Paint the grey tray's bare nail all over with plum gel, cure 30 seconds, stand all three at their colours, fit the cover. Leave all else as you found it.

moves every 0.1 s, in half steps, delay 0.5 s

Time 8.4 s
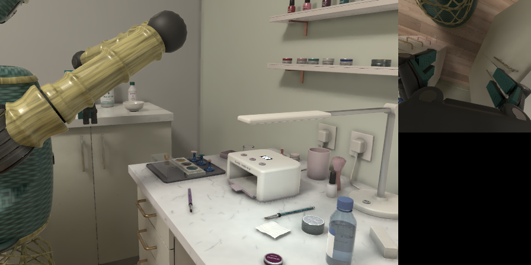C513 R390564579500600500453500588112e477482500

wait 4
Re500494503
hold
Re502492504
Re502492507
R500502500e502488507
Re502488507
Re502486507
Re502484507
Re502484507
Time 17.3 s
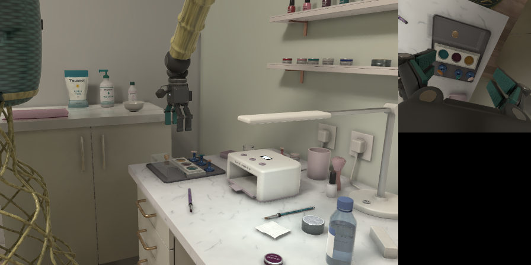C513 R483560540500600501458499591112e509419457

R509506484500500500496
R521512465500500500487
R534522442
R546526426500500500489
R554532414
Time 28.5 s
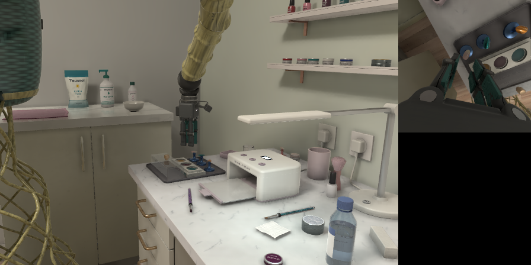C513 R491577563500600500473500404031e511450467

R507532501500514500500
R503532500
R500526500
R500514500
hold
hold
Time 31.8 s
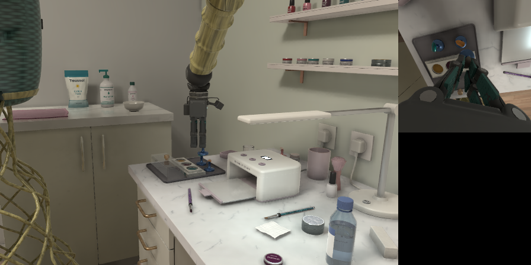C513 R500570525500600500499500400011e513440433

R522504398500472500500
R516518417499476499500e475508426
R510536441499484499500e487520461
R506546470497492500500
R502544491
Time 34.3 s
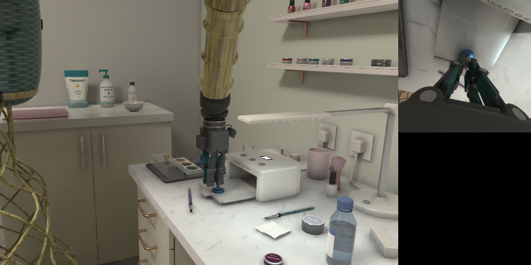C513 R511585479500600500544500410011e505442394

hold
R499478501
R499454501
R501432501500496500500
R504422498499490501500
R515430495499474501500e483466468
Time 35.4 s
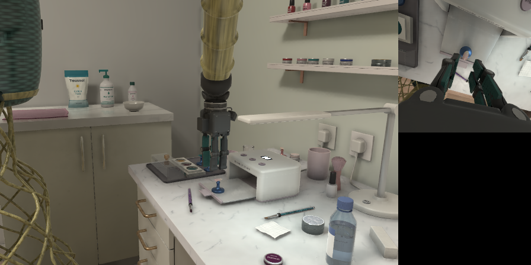C513 R512570479500600500549500413032e503435389

R537498483502432504500
R537498483500432503500
R539498484500432503500
R539500484503432503500
R539500484502432504500
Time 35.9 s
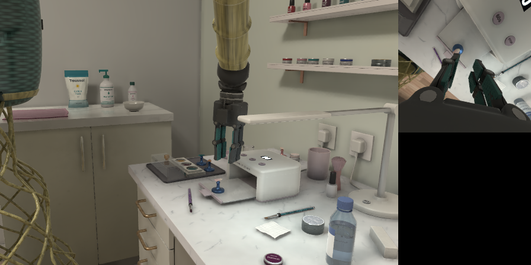C513 R521565475496600500588504453032e500431384

R537498483500432503500
R538498485500432503500
R539498484499432501500
R537498483496432502500
R537498483496432502497
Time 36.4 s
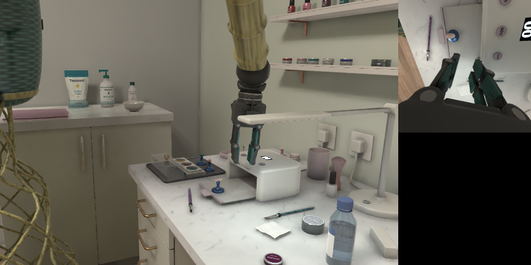C513 R532565470493600498599508514032e500432384

R537498483497434500500
R536498484496434499500
R537498483494432500500e503506506
R538498485494434500500
R537500483496434502500
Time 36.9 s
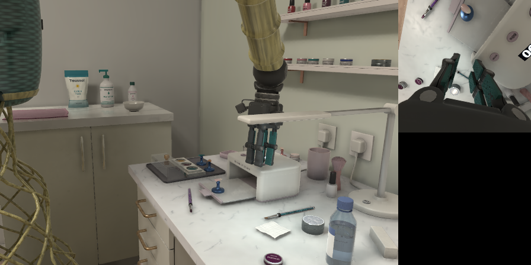C513 R542565465493599492571511570032e501433386

R539500484497432500500
R537506483497434500497
R536516484494438500500
R529540489497448500500
R520560493497464500500
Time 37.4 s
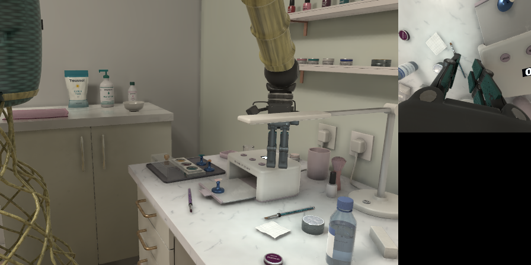C513 R553565460499599486517514597029e502434388

R508560494499482499500
R501548499
R499528501
hold
R499498501
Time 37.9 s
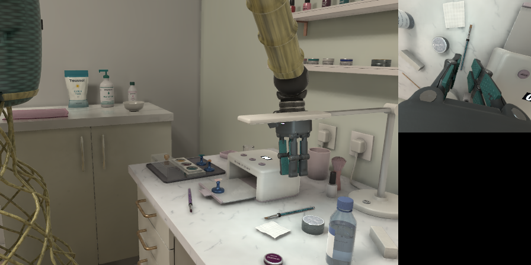C513 R562571456506599484464517592026e503437390

hold
hold
hold
R500516497500500500497
R501532493500500500496
R502544491
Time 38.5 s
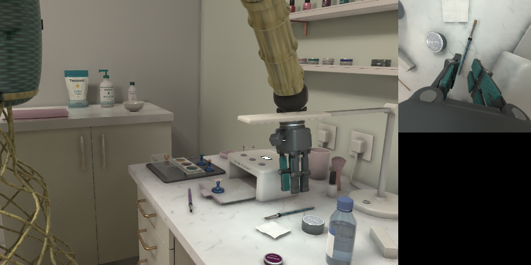C513 R563580456507598484460517590026e505442394

R505548491
R503544494
R501532496
R500516497
hold
R500498500
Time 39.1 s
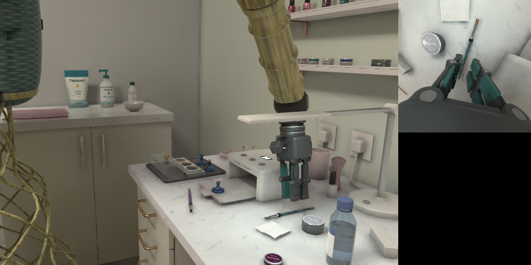C513 R563586454507599484460517590022e506445395

hold
R500498500500500500478
R500500500
R499502501
hold
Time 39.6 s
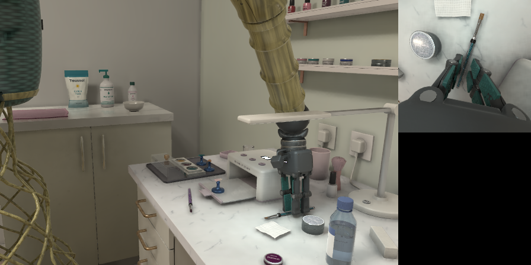C513 R564593453507599484460517590022e507450398

hold
hold
hold
hold
R496482504
R493458510501500501500
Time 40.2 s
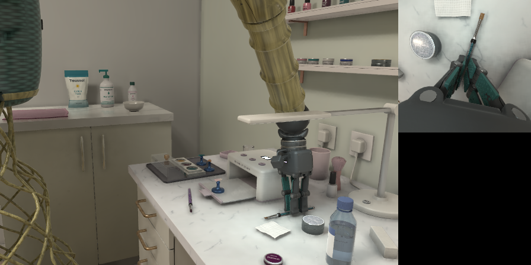C513 R564593453507599484460517590009e507450398

R492428517504500501500
R488408522506500503500
R487394523504500504500
R482392519504502504500
R479390511506506503500e474458449
R474390498507508504500
R471392487507510504500
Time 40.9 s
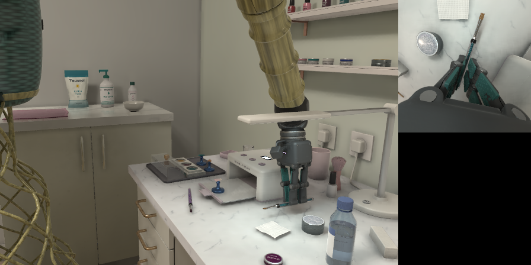C513 R563585455507599486459516590009e506445395

R468394482506512505500
R468394482504514504500
R469394480504514504500
R470398470506514503500
R474404457506516503500
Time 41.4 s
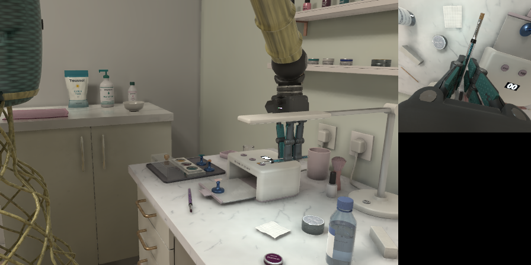C513 R558556459505600491462510592009e499432381

R481416437504516504500
R491432418503518503500
R501458401500516503500
R510480390500516503500
R516494390499514501500
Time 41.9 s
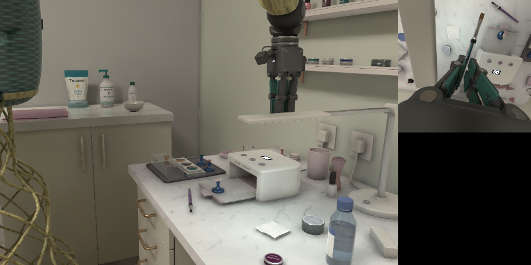C513 R550528453502600497474503596009e486425363

R517500389499514499500
R512506389498514496500
R506514389497514492500
R495530398494514483500
R483546412492514473500
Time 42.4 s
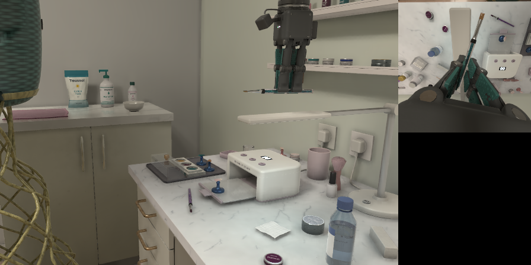C513 R549513430500600501488499599009e469432343

R474554433490512466500
R468556452487510464500e409590463
R463558469487508464500e411578470
R459558479488506462500e411570476
R458554484488506462500e413562480
